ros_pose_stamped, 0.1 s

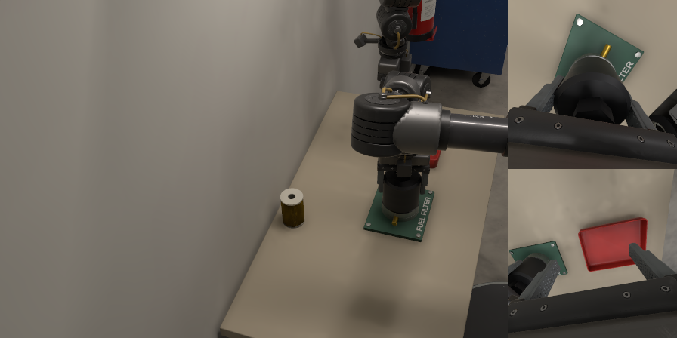R 405 -209 197, 0 0 -100, -23 -97 0, 110. L 380 18 84, 0 0 -100, -100 4 0, 87. Camera 493 1133 1187, 16 -72 -68, -99 -12 -10
right_pose: {position: {x: 0.4048, y: -0.2093, z: 0.1974}, orientation: {x: 0.993, y: -0.116, z: -0.001, w: 0.002}}
right_gripper: {position: 0.1100}
left_pose: {position: {x: 0.3804, y: 0.0181, z: 0.0839}, orientation: {x: 0.694, y: -0.720, z: 0.002, w: 0.001}}
left_gripper: {position: 0.0867}

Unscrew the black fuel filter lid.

right_pose: {position: {x: 0.4048, y: -0.2086, z: 0.1975}, orientation: {x: 0.993, y: -0.116, z: -0.001, w: 0.002}}
left_pose: {position: {x: 0.3813, y: 0.0200, z: 0.0837}, orientation: {x: 0.698, y: -0.717, z: 0.002, w: 0.001}}
left_gripper: {position: 0.0768}
